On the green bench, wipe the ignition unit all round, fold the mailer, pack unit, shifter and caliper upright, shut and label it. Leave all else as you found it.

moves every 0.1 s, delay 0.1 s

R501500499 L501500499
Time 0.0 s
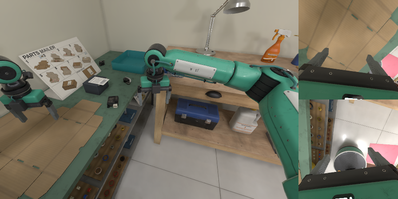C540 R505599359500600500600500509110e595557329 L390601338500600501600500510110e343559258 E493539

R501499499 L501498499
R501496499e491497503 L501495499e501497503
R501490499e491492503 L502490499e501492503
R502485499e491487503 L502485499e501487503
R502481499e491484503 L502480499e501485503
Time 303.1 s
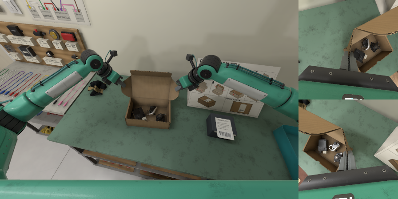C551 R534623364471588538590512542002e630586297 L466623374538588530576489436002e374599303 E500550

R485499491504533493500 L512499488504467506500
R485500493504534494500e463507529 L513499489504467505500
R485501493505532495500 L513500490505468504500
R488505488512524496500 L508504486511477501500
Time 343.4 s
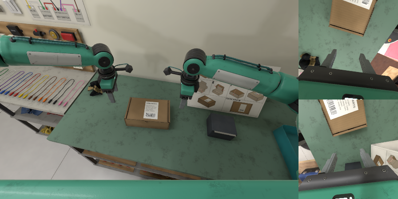C551 R538621343500600500523500597066e623576306 L456621354500600500498500400065e377539313 E500550

hold
hold
hold
hold
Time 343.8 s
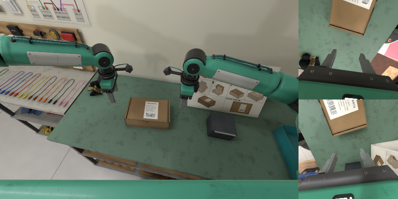C551 R538622343500600500523500597066e623576306 L456621354500600500498500400065e377539313 E500550

hold
hold
hold
hold
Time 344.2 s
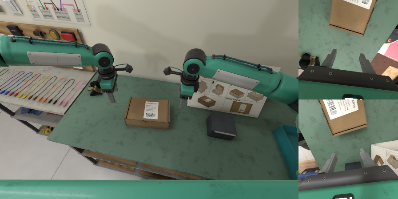C551 R538622343500600500523500597066e623576306 L456621354500600500498500400065e377539313 E500550

done
